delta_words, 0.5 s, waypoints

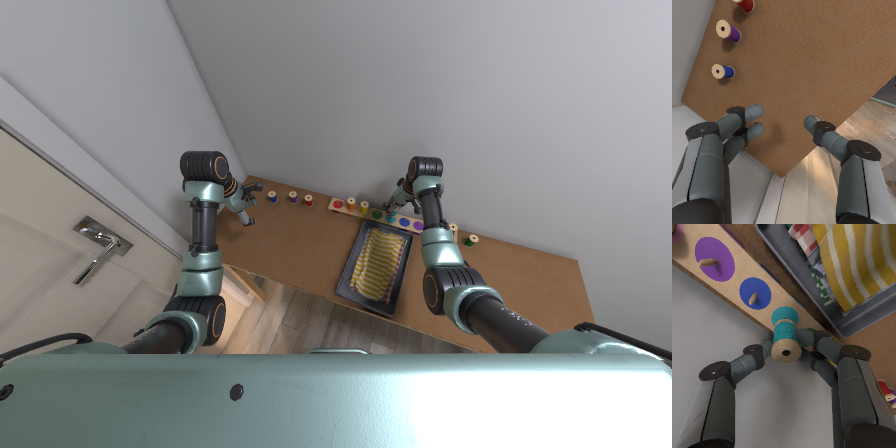R 215 649 504, -10 97 20, -89 0 -46, 22, tips 0 -19 145, 12 20 146, -12 19 146. L -264 560 418, 6 97 22, 25 20 -95, 44, tips 0 31 146, 12 -30 146, -12 -30 147. Base. Head 0 56. Camera 732, 0 83 56, 100 0 0

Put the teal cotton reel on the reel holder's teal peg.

R down 12 tipaway 0 close 15t500510496i500492498m500491497 Lt500501500i500500500m500500500 B500500500
